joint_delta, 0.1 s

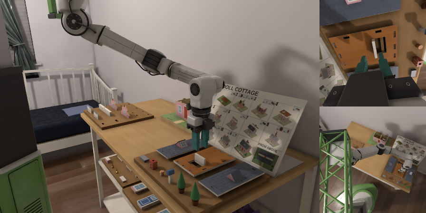R joints 58 60 81 58 -60 -82 6, 303 -568 901, 0 1 -100, -85 53 0, 32. Torso joints 573. Base. Camera -511 -815 1314, 85 43 -29, 44 -90 -3

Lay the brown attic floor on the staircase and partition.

R524493493466506519507500 B500500500
